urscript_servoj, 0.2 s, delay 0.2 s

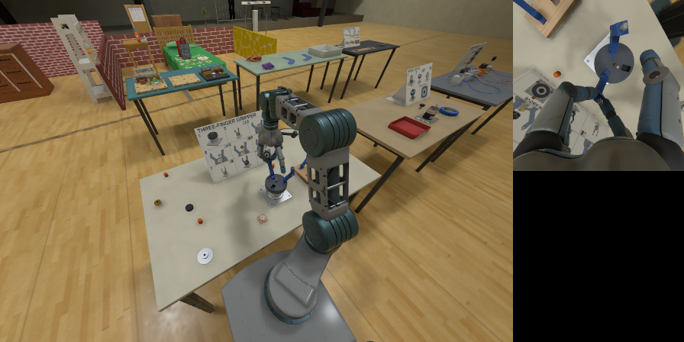R joints 63 -62 19 87 2 79 -101, 521 -159 194, -8 -1 -100, -13 99 0, 10, tips 0 -14 156, 98 0 156, 0 15 156, -97 0 156. Torso joints 531. Base. Head -24 47. Camera 13 131 724, 63 -28 -73, -40 -92 0
servoj([1.0959, -1.0784, 0.3370, 1.5105, 0.0380, 1.3748, -1.7562])
rq_move(238)
set_thumb([0.000, -0.014, 0.156])
set_index([0.098, 0.000, 0.156])
set_middle([0.000, 0.015, 0.156])
set_ring([-0.097, 0.000, 0.156])
set_torso([0.531])
set_base([0.000, 0.000, 0.0000])
set_head([-0.4123, 0.8123])

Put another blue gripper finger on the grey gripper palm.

servoj([1.1003, -1.0831, 0.3431, 1.5270, 0.0350, 1.3522, -1.7528])
rq_move(255)
set_thumb([0.000, -0.004, 0.151])
set_index([0.097, 0.000, 0.156])
set_middle([0.000, -0.001, 0.147])
set_base([0.000, 0.000, 0.0002])
